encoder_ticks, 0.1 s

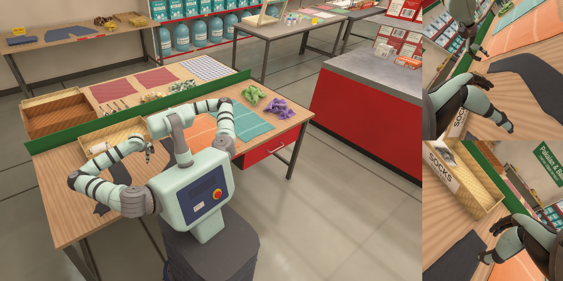R joints 105 72 -84 109 -138 74 -130, 618 -198 847, 0 0 -100, 100 0 0, 46, tips 13 10 105, 17 69 105, 4 68 106. L joints 91 48 -58 124 89 -89 75, 476 -6 862, 0 0 -100, -69 73 0, 79, tips 12 7 104, 18 -83 105, 3 -87 105. Torso joints 111. Base. Camera -509 396 1814, 58 -50 -64, -65 -76 0
3238,2867,1089,3287,475,2895,565,46,13,10,105,17,69,105,4,68,106,3084,2596,1387,3454,3055,1030,2896,79,12,7,104,18,-83,105,3,-87,105,111,0,0,2048

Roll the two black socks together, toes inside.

3235,2863,1088,3276,475,2893,566,39,13,13,105,17,66,105,4,66,106,3086,2583,1375,3485,3046,1022,2923,59,12,-4,104,18,-71,105,3,-74,105,111,0,0,2048
